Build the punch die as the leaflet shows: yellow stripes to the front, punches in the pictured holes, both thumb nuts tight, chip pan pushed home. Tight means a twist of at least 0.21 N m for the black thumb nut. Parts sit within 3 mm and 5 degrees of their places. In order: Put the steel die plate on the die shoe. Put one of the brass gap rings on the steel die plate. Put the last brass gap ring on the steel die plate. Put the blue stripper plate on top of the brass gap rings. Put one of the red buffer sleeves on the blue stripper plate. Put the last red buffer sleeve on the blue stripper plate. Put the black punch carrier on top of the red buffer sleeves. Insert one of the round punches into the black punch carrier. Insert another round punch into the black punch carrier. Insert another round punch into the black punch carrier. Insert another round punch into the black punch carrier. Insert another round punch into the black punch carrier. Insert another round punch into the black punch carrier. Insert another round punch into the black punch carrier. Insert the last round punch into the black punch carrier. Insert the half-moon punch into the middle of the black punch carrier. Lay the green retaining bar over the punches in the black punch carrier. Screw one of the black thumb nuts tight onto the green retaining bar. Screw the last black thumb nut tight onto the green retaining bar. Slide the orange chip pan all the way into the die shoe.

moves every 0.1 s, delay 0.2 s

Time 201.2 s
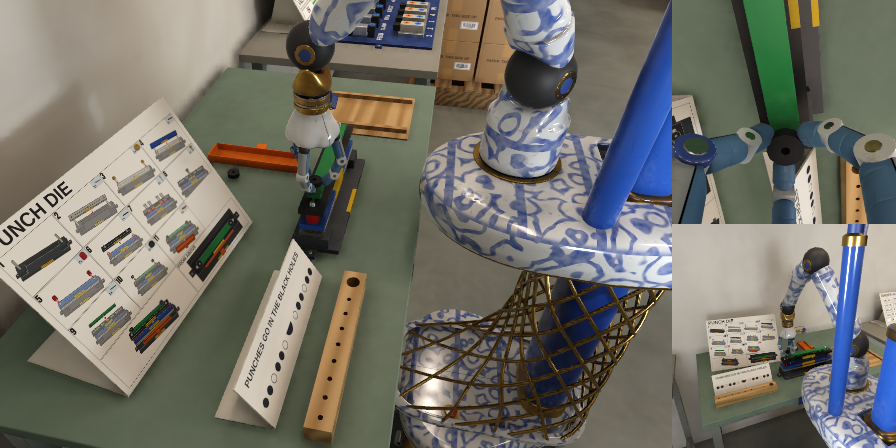C541 R491641441500600500564500423021t500483646i517510646m484509646e548521433

R500504500500495500500
R500505500
R500503500500508500500
R500501500500522500500t500514493i483490490m517490490
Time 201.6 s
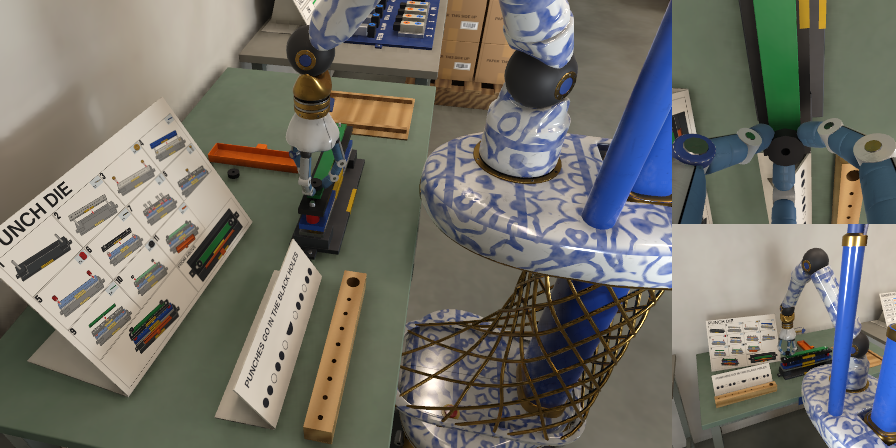C541 R491642441500600500569500428021t500483646i517510646m484509646e546521433

R501501500500538500500t500515493i482490490m518489490e501503487
R501500500500549500500
R501500500500555500500t500516492m518488489
R502501500500556500500i482490490e501506481
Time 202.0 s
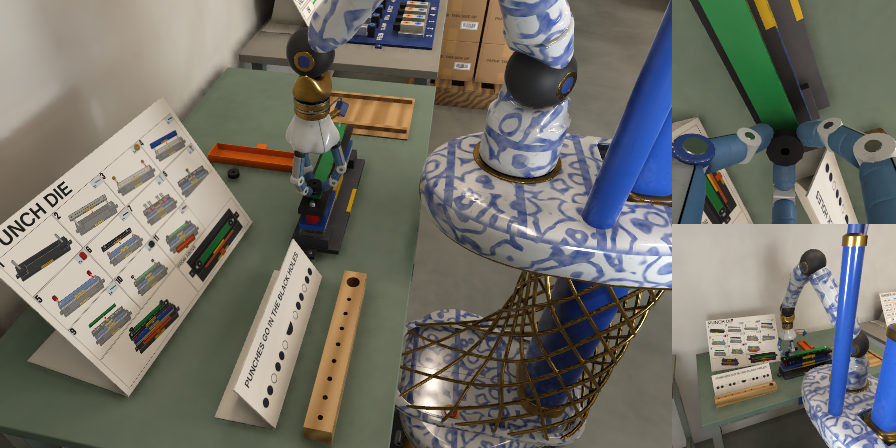C541 R491643441500600500534500406021t500483646i517509645m484509646e546522430

R502501500500555500500
R502500500500554500500
R502500500500555500500e501509479
R502500499500555500500
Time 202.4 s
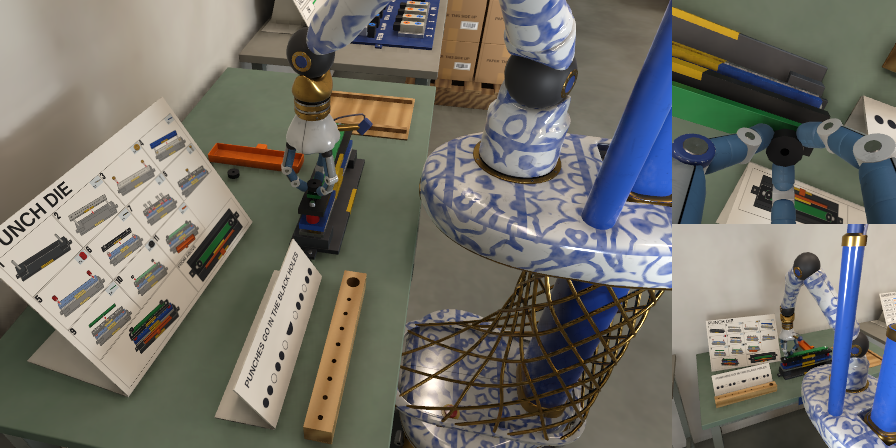C541 R491643441500600500453500412021t500483646i517510645m483509646e547524423

R501500499500555500500t500514493m519489489
R501500499500555500500e500513477
R501500498500555500500
R501500498500555500500
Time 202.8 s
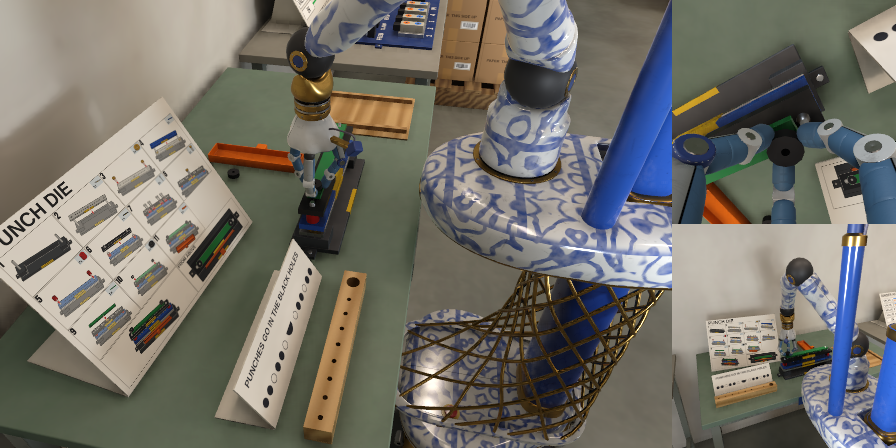C541 R492643441501600500403501476021t500483646i517510645m483510646e547528414

R501500499500554500500e500515479
R501500498500555500500
R501500498500555500500e500518479
R500500499500555501500i483489491m518488490
